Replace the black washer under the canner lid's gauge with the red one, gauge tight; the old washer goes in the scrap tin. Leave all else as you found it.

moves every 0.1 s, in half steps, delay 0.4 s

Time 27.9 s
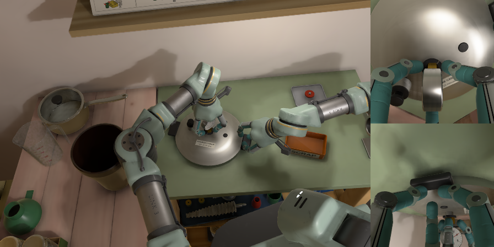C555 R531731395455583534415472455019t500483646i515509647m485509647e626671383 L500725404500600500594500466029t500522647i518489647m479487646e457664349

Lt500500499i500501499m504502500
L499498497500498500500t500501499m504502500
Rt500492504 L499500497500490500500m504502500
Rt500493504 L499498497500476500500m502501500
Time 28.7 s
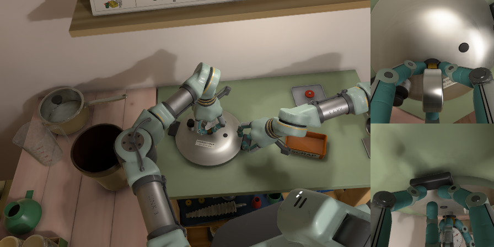C555 R531731395455583534415472455019t500483646i515509647m485509647e626671383 L500725404500600500595500468019t500519646i516491647m486492647e457664349

L500496500500344500500t500480489
Ri502499500 L500496500502340501500e506532501
L498496499500338500500t500477486i469517476m528518477
L498496499500338500500t500478487i469516477m527518478
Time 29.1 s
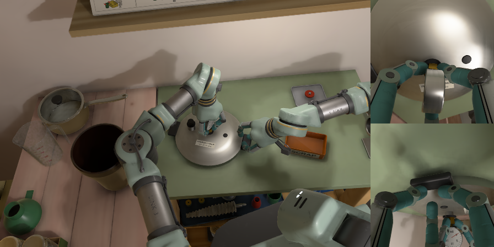C555 R531731395455583534415472456019t500483647i515509647m485509647e626671383 L500725404500600500597500523015t500516645i514493646m488492646e457666349

Rt500492502 L498496499500338500500t500477486i469516476m528518477
L498496499500338500500t500478487i469516477m527517478
L498496499500338500500t500480489i472514480m525516481
L498496499500338500500t500477487i469516476m528518478e506514501
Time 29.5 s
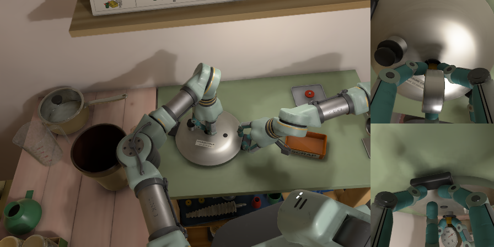C555 R531731395455583534415472456019t500483647i516509647m485509647e626671383 L501725404500600500549500587015t500516645i514493646m488492646e457671349

L498496499500338500500t500474484i466518472m531520473
L497496498500338500500t500477487i469516476m528518478e505502503
L497496498500338500500t500475484i466518472m531520473e503500502
Rt500493503 L498496496500338500500t500472481i463520467m533521469
